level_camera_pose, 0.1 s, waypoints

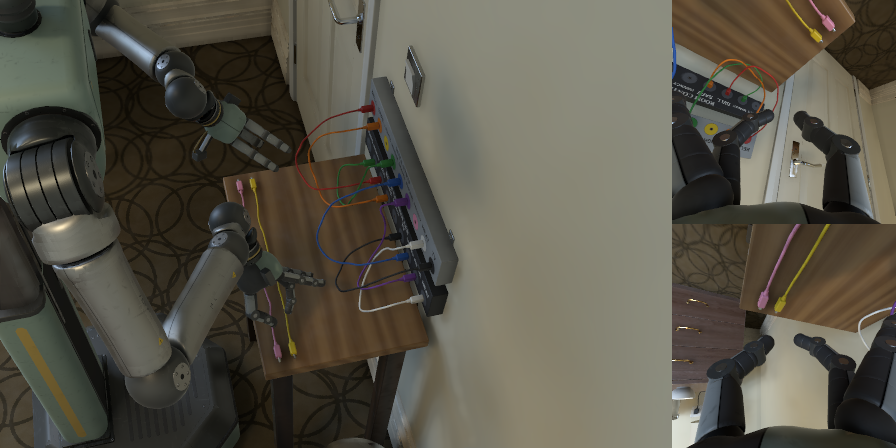R -58 1446 796, 39 85 -35, 73 -6 68, 22, tips 0 -21 145, 23 103 129, 0 19 146, -23 102 130. L -131 1310 1144, 45 83 33, -71 11 69, 22, tips 0 21 145, 23 -102 129, 0 -19 147, -23 -103 129. Base. Camera 1551, 3 82 58, 100 -4 0
R486862449539585465573494568022t500500500i500500500m500500500r500500500 L467827536545583533429511569022t500500500i500500500m500500500r500500500 B500500500

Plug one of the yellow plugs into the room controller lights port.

R489875450535582455579499561022m500501500r500502498 L460844540531586541412510547023m500499500
